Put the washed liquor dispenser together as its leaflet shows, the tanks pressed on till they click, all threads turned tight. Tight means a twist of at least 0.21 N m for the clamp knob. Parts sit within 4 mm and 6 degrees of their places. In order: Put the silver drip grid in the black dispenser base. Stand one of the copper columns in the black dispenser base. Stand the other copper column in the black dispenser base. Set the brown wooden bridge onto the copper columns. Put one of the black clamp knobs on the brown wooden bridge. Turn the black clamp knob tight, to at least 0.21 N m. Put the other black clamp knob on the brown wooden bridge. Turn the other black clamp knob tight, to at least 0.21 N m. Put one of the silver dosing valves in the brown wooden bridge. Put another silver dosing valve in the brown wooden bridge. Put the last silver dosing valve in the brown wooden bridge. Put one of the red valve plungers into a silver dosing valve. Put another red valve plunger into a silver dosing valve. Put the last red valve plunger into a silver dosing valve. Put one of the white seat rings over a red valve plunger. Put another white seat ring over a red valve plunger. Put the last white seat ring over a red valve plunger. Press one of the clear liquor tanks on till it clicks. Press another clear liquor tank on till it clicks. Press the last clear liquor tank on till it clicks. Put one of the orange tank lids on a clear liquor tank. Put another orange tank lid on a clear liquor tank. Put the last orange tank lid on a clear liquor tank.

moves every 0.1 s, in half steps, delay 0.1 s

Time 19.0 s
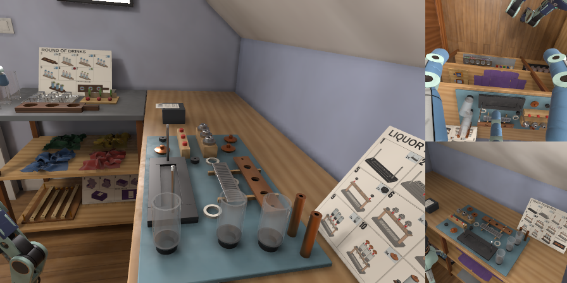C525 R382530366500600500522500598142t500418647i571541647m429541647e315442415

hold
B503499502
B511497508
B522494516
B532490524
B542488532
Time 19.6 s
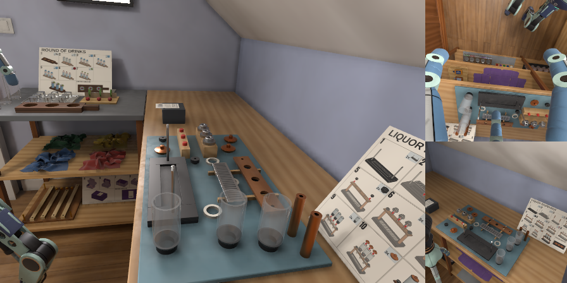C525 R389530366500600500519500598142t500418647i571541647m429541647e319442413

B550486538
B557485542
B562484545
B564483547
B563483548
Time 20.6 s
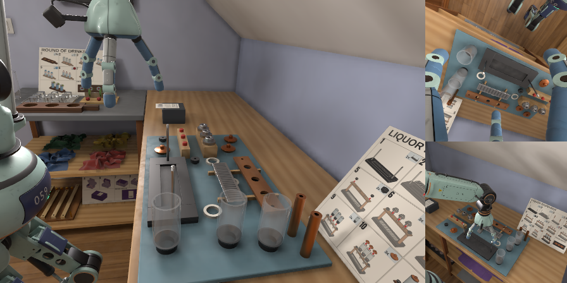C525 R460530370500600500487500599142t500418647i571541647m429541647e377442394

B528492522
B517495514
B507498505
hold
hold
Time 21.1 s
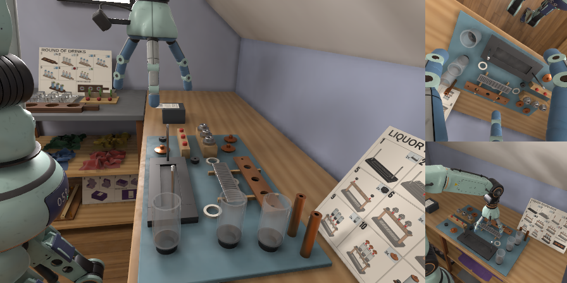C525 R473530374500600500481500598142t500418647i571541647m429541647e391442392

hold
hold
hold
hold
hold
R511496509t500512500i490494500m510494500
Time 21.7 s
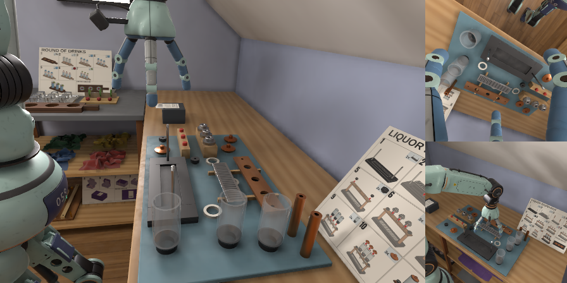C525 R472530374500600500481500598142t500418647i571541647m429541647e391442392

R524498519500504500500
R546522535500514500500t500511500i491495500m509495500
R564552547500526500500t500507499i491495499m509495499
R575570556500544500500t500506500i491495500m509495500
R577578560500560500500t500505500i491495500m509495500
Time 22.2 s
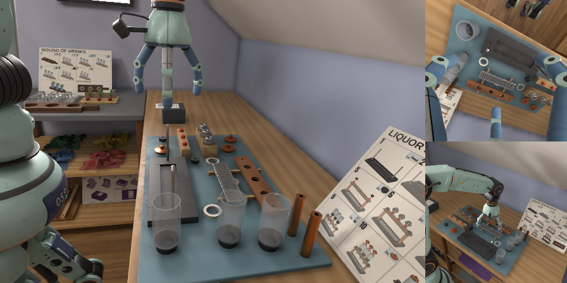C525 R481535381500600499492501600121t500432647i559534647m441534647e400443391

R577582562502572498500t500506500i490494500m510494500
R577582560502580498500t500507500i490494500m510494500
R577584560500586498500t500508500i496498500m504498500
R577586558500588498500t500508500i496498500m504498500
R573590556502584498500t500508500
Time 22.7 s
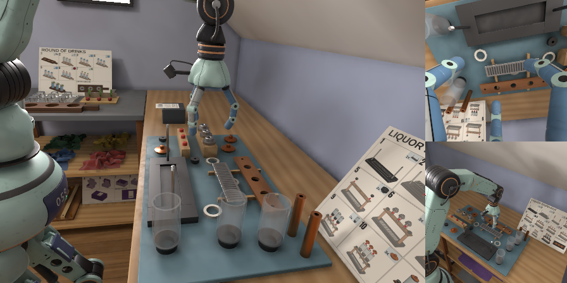C525 R502557397499600499556501583093t500442647i545526647m455526647e426453393

R566596551502578496500t500504500i488493499m512493499
R557604542500568496500t500501500i499499500m501499500
R546608537500558498500t500504499i495497499m505497499
R533600525502540498500t500501500i505503500m495503500
R517586512502524498500t500501500
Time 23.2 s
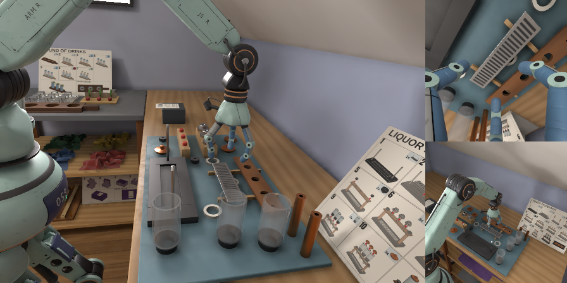C525 R518583409499600499596501529080t500449647i540523647m460523647e449470400

R506564503502512498500
R502540502
R500520500
hold
hold
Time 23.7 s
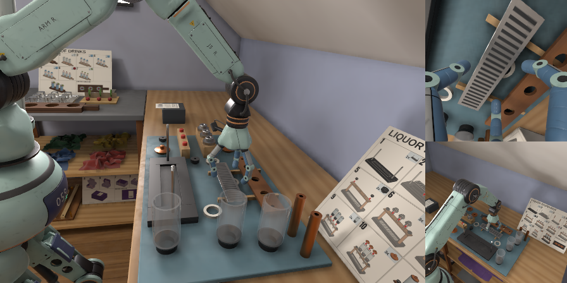C525 R521599411500600500598500519084t500450647i543525646m457525647e456479402

hold
R500510498
R498518498
R498520498
R500518500
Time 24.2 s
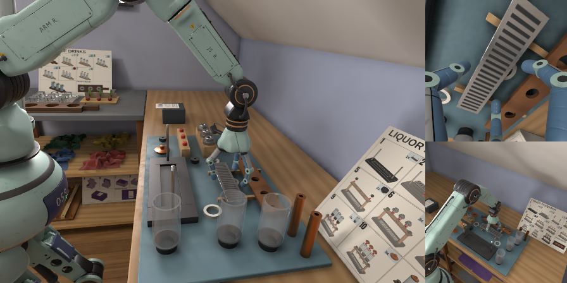C525 R521601411500600500598500519084t500450647i543525646m457525647e456480401

R500514500
R500508500
hold
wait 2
Rt500512500i490494500m510494500
hold
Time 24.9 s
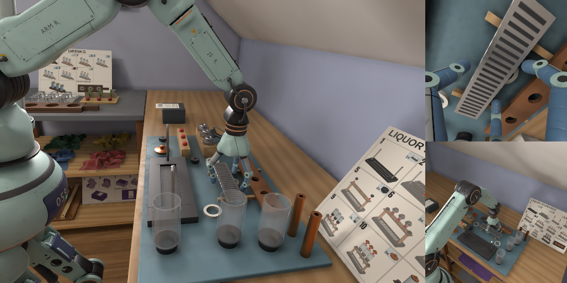C525 R521603411500600500598500519084t500450647i543525646m457525647e457481402

Rt500512500i490494500m510494500
Rt500509500i490494500m510494500
Rt500503499i498498499m502498499
Rt500505499i497496499m503496499
Rt500505498
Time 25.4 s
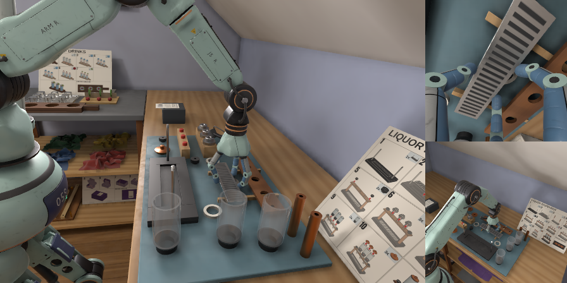C525 R521603411500600500598500519063t500459647i533521647m467521647e457481402

hold
Ri499496499m501496499
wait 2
R500488500
R496476500
R477468496
R453464493
R418468489i500495500m500496500
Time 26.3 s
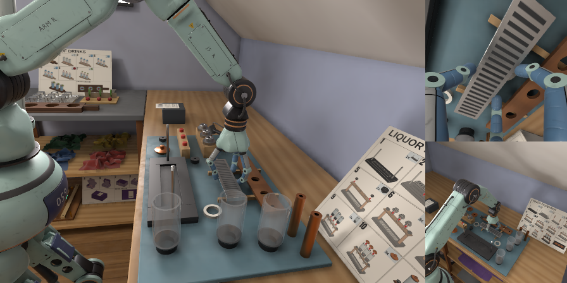C525 R519600411500600500598500519063t500459647i533520646m467520646e455478401

R390478486
R377488483
R379494483
R394506485
R418518489
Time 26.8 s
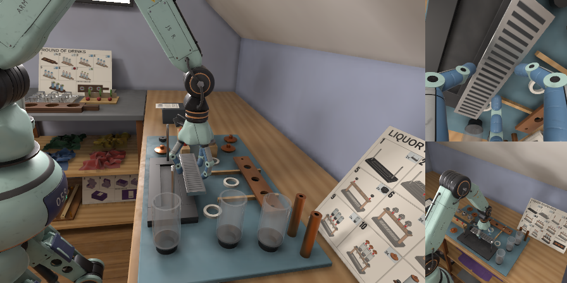C525 R491594407501600500598499519063t500458647i534519646m467520646e439462399

R453528493
R484528498
R498518500
hold
hold
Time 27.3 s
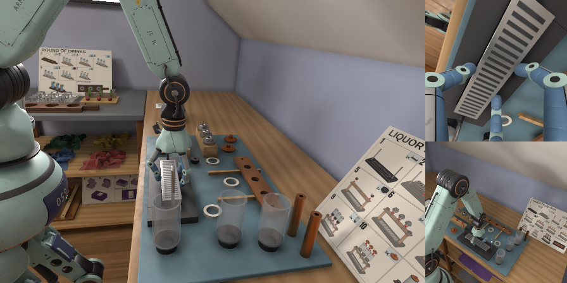C525 R479600405500600500598500519063t500458647i534519647m467520646e438461399

hold
R500500500500502500500
R500504500
R500506500
R500508500
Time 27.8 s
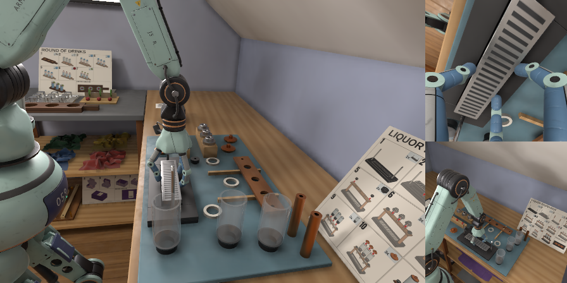C525 R479601406500600500598500518063t500458647i534519647m467520646e438461399

hold
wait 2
Rt500504499i499497499
R500498500t500501500i500499500m500499500
Rt500499500i501501500m499501500
R500494500t500497500i503502500m497502500
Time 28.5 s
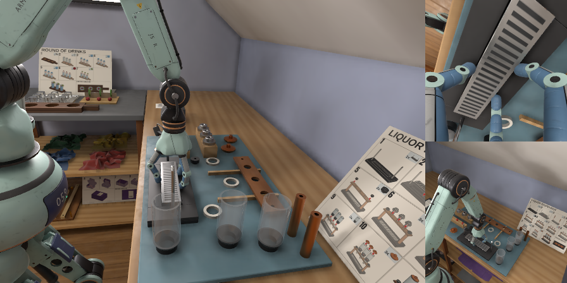C525 R479602406500600500598500518064t500457647i533519646m467520646e439462399

R502478498t500495500i505503500m495503500
R510458495500504500500t500494500i508505500m491505500
R534436482500510500500i507504500m493504500
R561422467500520500500
R583430453500530500500
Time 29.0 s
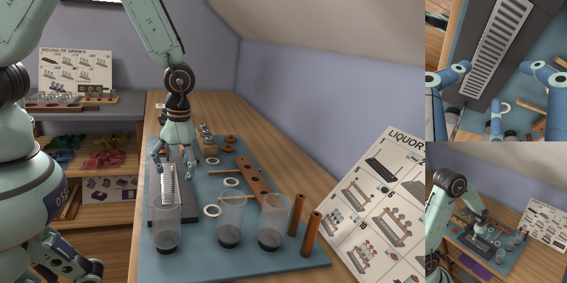C525 R484591403501600500599499513080t500451647i541524646m459524646e434458397

R599446445500540500500m499500500
R608460442498548500500
R610468440498552500500
R610470440500556500500
R608472440500556500500
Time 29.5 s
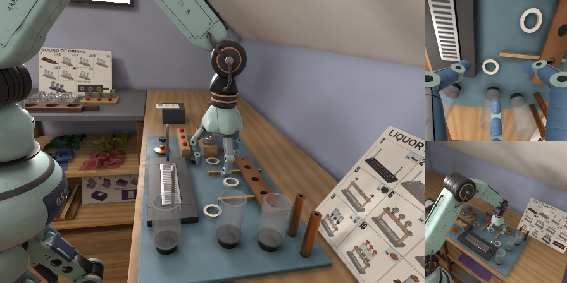C525 R512578387500600500596500471082t500451647i542525646m458525646e440462391

R610472438498554498500
R610474440498550498500
R610478440500544498500
R610486440500536498500
R593506450500524498500
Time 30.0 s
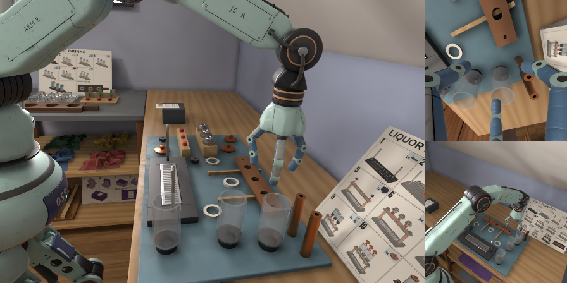C525 R541570371499600500572501430082t500451647i542525646m458525646e457480383

R570526462498514498500
R540534480
R515532492
R504518500
R500508500500500498500
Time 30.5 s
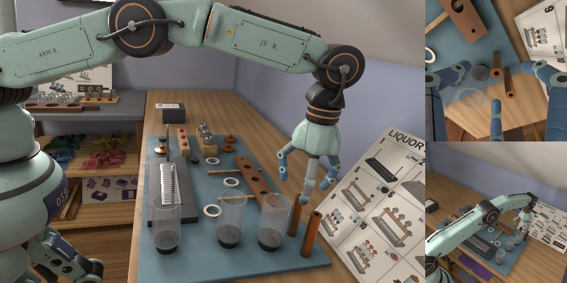C525 R554577363499600500565500424082t500451647i542525646m458525646e469503378

hold
hold
R500514500t500506500i495497500m505497500
R502528500t500512500i490494500m510494500
R502532500t500512500i490494500m510494500
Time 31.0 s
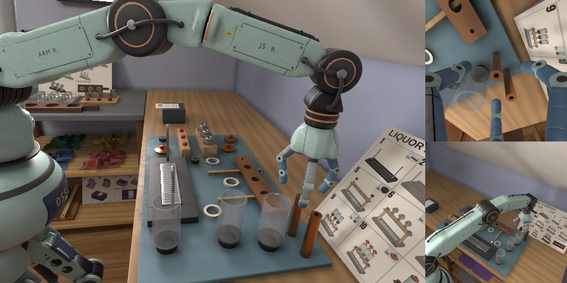C525 R554579363500600499565500424077t500454647i541524646m460523646e469503378

R500528500t500512500i490494500m510494500
R500522500t500512500i490494500m510494500
R500514500t500512500i490494500m510494500
Rt500513500i490494500m510494500
Rt500513500i490494500m510494500
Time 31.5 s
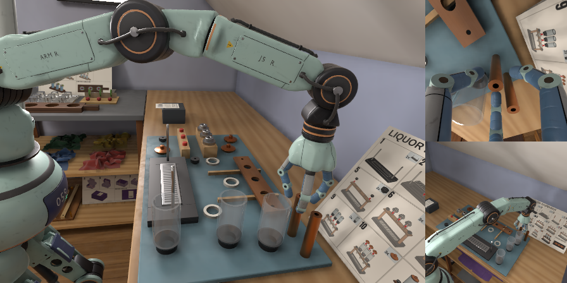C525 R554585363500600499565500424041t500473647i525515647m475515647e470505378

R500500500t500513500i490494500m510494500
Rt500506500i489494500m511494500
Rt500506500i493496500m505497500
Rt500502499i498499499m502499499
Rt500509496i492496495m509495495
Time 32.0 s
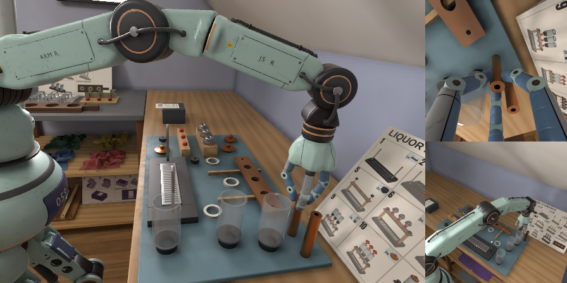C525 R554585363500600499565499424018t500485648i515509648m484509648e470505378

Rt500514492i484491490m517490489
R500498500t500517490i480488487m521488486
R500482500t500516491
R498460502i481489488
R491436509500496500500t500515492
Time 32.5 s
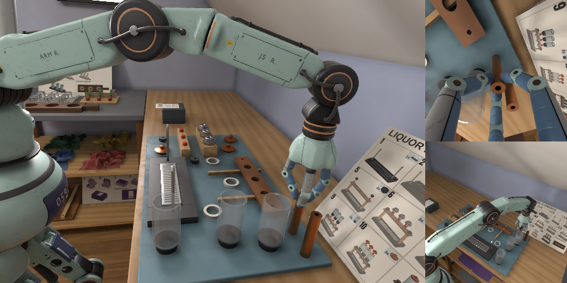C525 R554583363500600499565500424015t500488646i514508646m485509646e470505378

R478420521500488500500
R450424544500476500500
R424434561500466500500
R404442559500456502500
R392448544500446502500
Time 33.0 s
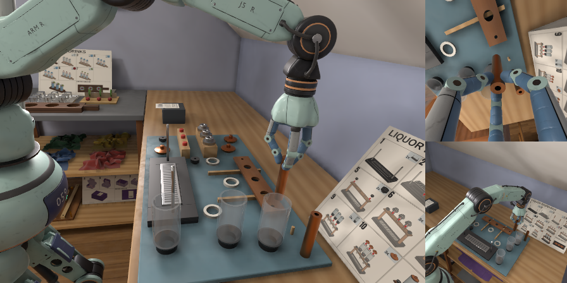C525 R542564374501600499579499439015t500488646i514508646m485509646e460483383

R388452522500442502500
R382450507500438502500
R381450495500440502500
R382452487500444504500i481490488m520487487
R383452483500450504500
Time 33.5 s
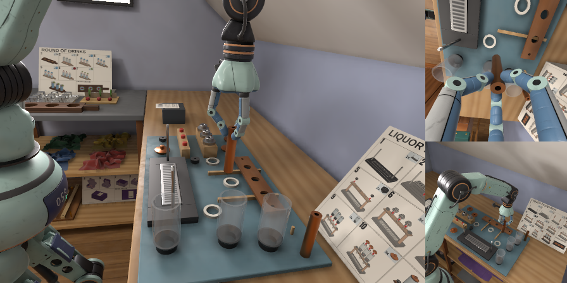C525 R510551377502600499599498489015t500488646i514508646m485509646e432456387

R385456482500458504500
R398470483500472502500
R418486485500484502500
R453506489500492502500
R481520496
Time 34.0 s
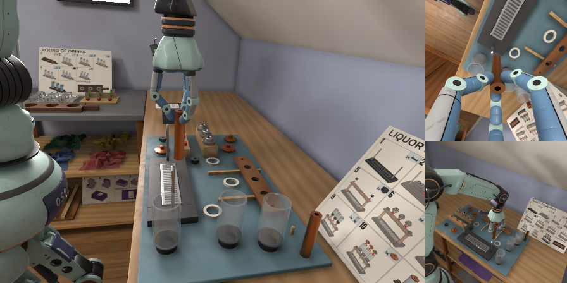C525 R484543373501600500598499518015t500488646i514508646m485508646e406445389

R498516498
hold
R500500500500500502500
hold
R500500500
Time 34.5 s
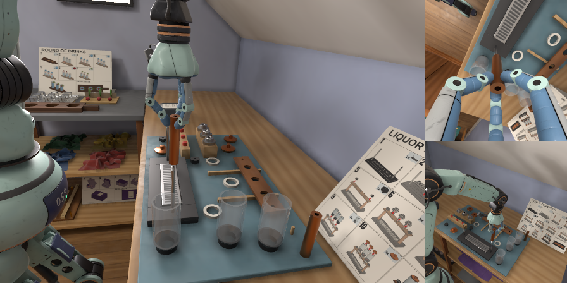C525 R483546373500600500598500518015t500488646i514508646m485508646e406445389

hold
R498504498
R498508496i482490489
R500510496
R500510500
R498512500
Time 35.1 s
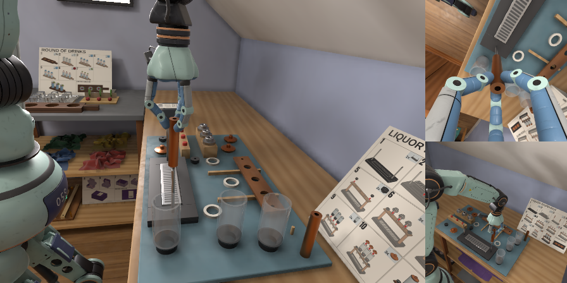C525 R482548373500600500598500518015t500488646i514508646m485508646e407445389

R498514500
R500508500
hold
hold
hold
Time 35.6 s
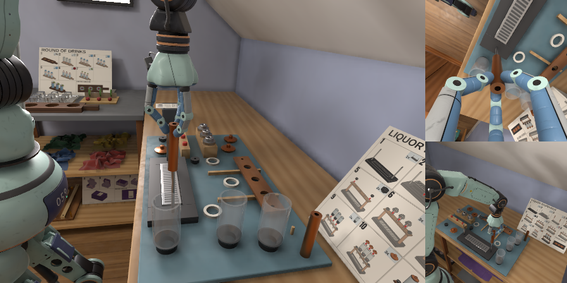C525 R482550373500600500598500518015t500488646i514508646m485508646e408445389

R500524500
R498550500
R498572502
R498584502
R498588502
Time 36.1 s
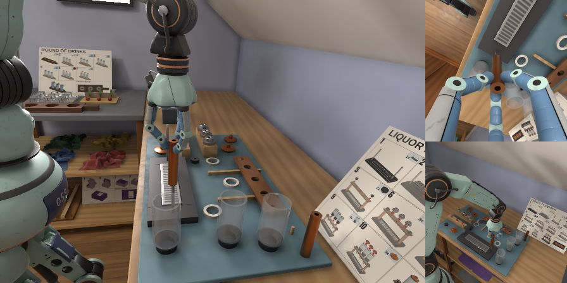C525 R482562373500600500598500518015t500488646i514508646m485508646e412447388

R498580502
R498560500
R498542500
R500526500
R500514500
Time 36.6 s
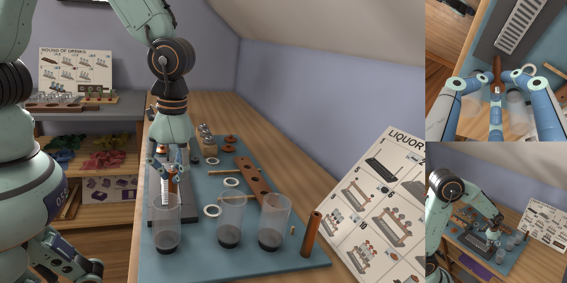C525 R481579373500600500598500518015t500488646i514508646m485508646e424452386

hold
hold
R500500500500498500500t499511495i486493493m516490491
R500500500500494500500t500504498i495497498m506496497
Rt500499500i501500500m499501500
R500496500t500497500i503501500m498502500
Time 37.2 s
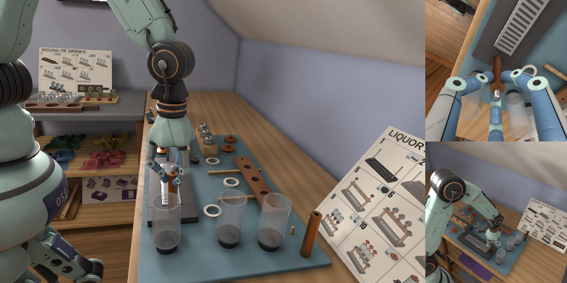C525 R482580373500600500598500520015t500487646i514509646m484508647e425452386

R500480500500504500500t500495500i504502500m496503500
R502460500500506500500t500481499i515509499m486508499
R513440494t500481500i515509500m487508500
R533432488t500486500i510506500m491506500
R566442479m497502500
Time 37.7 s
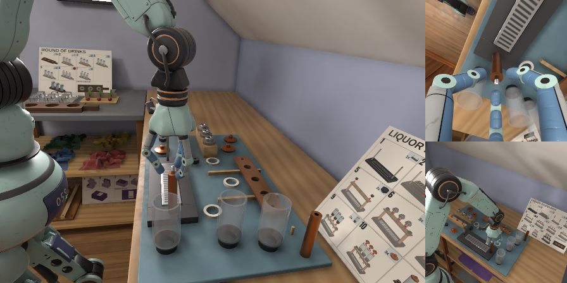C525 R483572373500600500598500518043t500471646i525515646m474515646e420450386

R595464469500500498500
R615486463
R621502463498500496500
R621512463
R619516463500500496500
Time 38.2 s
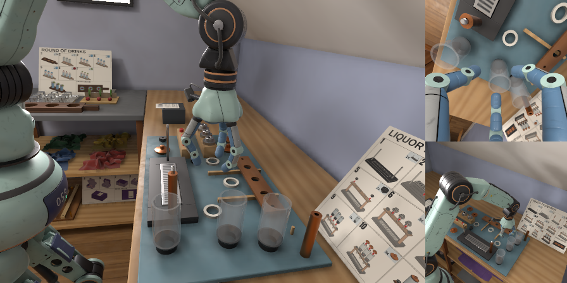C525 R508564365501600499598499518052t500466647i529517646m471517646e434457383

R620518461499500494500
R620518461
R621520463499500494500
R617524463
R599530469
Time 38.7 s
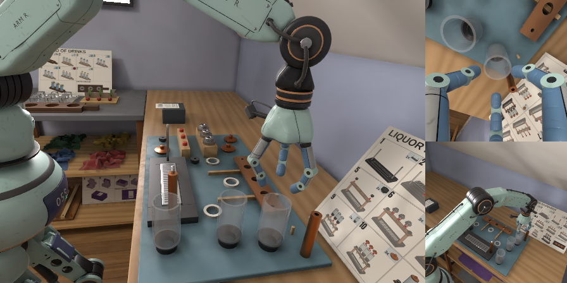C525 R540568354503600499598497518052t500466647i529517646m471517646e457481375

R576538476498500496500
R543538487
R518532496
R506518499
hold
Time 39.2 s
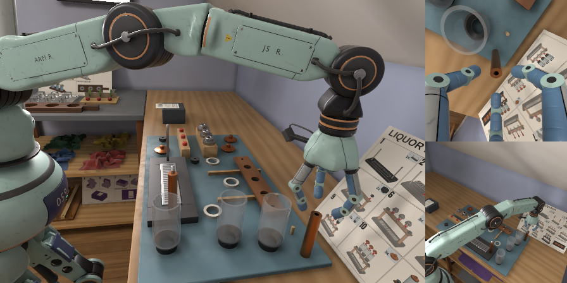C525 R557576349505600498598496518052t500466647i529517646m471517646e469508370

hold
hold
R500518500t500506500i496497500m505497500
R498536498t500512500i491494500m510494500
R500540498t500512500i491494500m510494500
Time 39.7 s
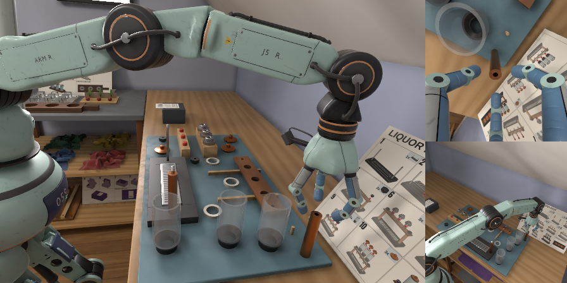C525 R557579349505600498598495518050t500467647i528517646m471517646e469508370

R500530500t500512500i490495500m510494500
R500516502t500512500i490495500m511494500
Rt500511500i490495500m510494500
R500500500t500505500i494496500m505497500
Rt500503498i496498498m505497497
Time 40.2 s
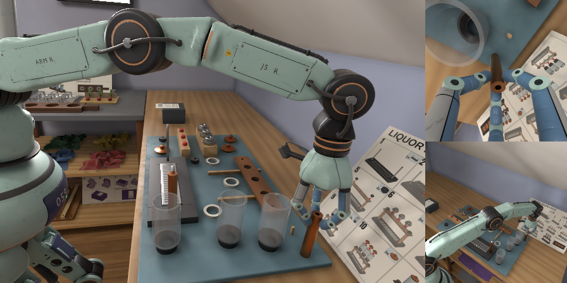C525 R557585349505600498598495518018t500485647i516509647m485508647e470509370

R500498500t500509495i489493493m512493492
R500484500t500515491i482489488m519489487
R500466502t500516491i480488487m520489487
R495444511
R489432525
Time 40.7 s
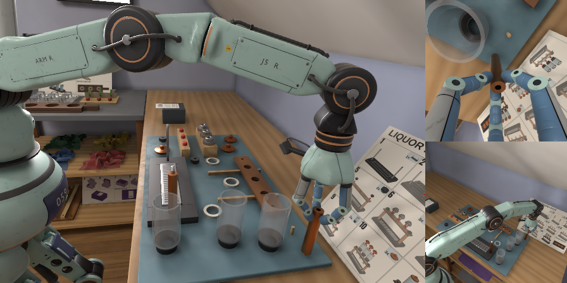C525 R557582349505600498598495518015t500486646i515509646m486507646e470508371

R476432557m520491488
R463442587
R455454602
R449466604
R441470601
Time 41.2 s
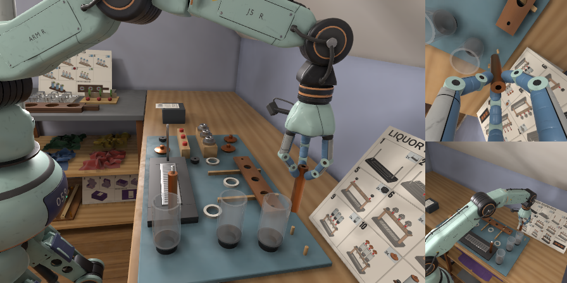C525 R549566366506600498598495518015t500486646i514509646m486507646e461487380

R432470596
R423470591502500500500
R419470585
R412470580
R408470575
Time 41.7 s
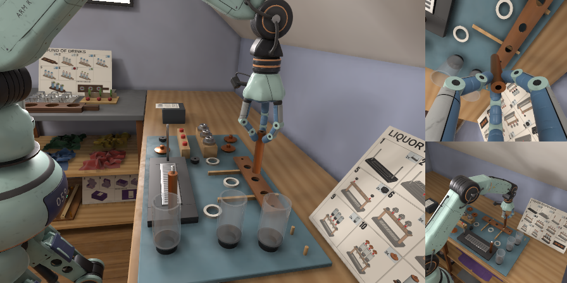C525 R531558392507600498598494518015t500486646i514509646m486507646e444466392

R405470571
R405470569i481487487m520492488
R405470569500500500500
R403470569
R403470569
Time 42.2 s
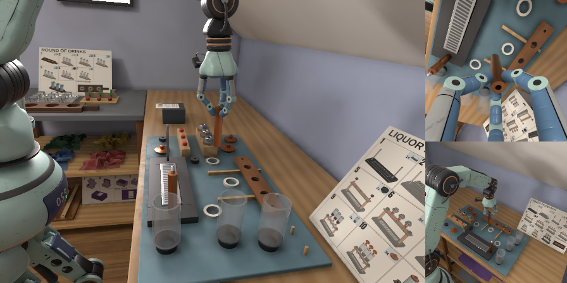C525 R505550412508600498598493518015t500486646i515509646m487507646e423451397

R403470569502500502500
R405472569
R407476567
R420488557
R437502545
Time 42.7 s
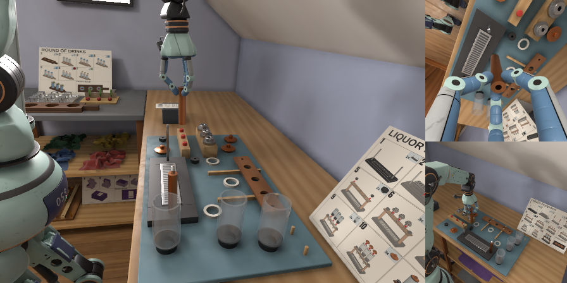C525 R479543430508600499598492518015t500486646i515509646m487507646e403444396

R465514528
R487522511
R498516504
Rm520493489
hold
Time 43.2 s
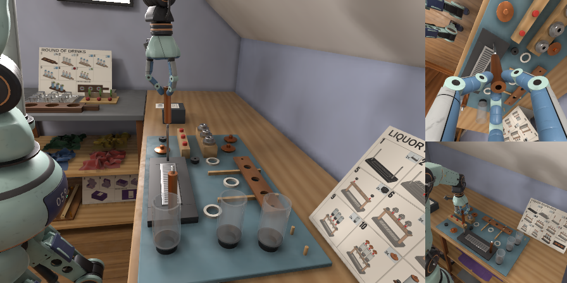C525 R470546437507600499598493518015t500486646i515509646m487507646e400444396

hold
R500504502
R498508504
R498510502
R500510500
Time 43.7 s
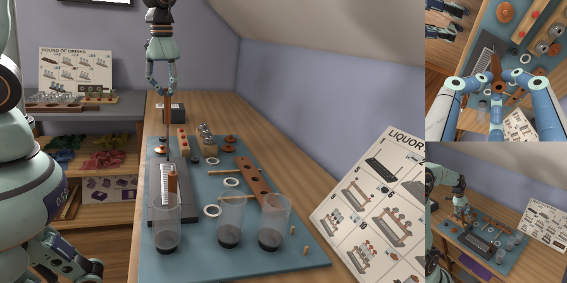C525 R470547437507600499598493518015t500487646i515509646m487508646e401444396

R500512500
R500512500
R500508500
Rt500514493i479488486m519491489
hold
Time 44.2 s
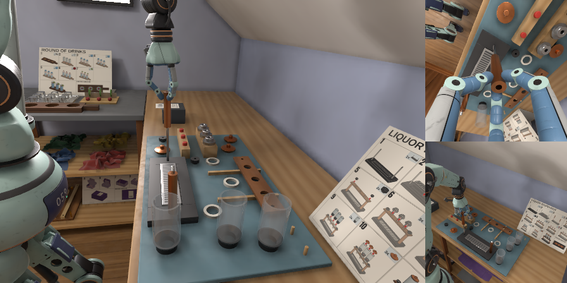C525 R470550437507600499598493518015t500487646i516509646m487508646e402444397

hold
R500524500
R502550498
R502576496
R502596496t501511494i478489487m518492490
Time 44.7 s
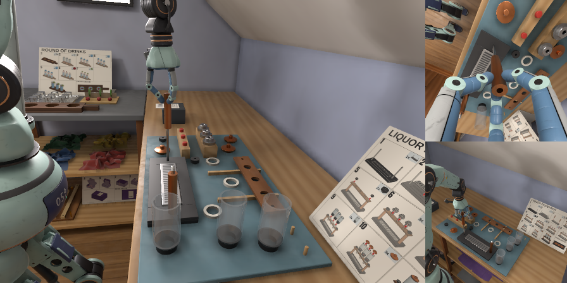C525 R470554437508600499598493518014t500488645i517509646m488508645e404444398

R502594498
R500580498
R500562500t501512494i477489487m518494490
R500542500
R500524500
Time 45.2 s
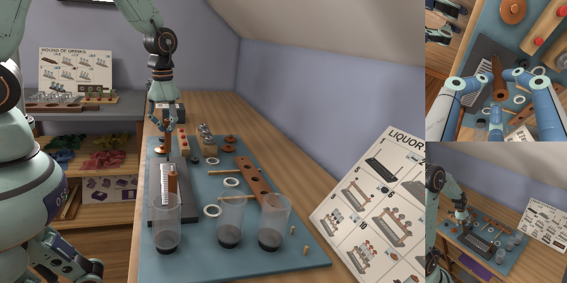C525 R470577437507600499598494518014t500488645i517509646m488507645e416450405

R500514500
hold
hold
hold
R500500500500498500500t501506497i487494494m510497496
R500500500500496500500t500499500i499500500m501500500
